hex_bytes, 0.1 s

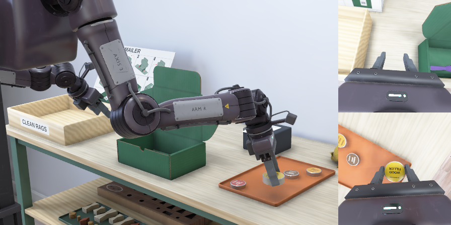R 261 570 1361, 30 95 -7, -23 0 -97, 57. L -244 498 1796, 47 74 48, 71 0 -70, 50. Base. Camera 631, -1 27 96, 100 4 0

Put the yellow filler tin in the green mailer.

7717BF72C8277FC7828578008008008008008008AE800800800
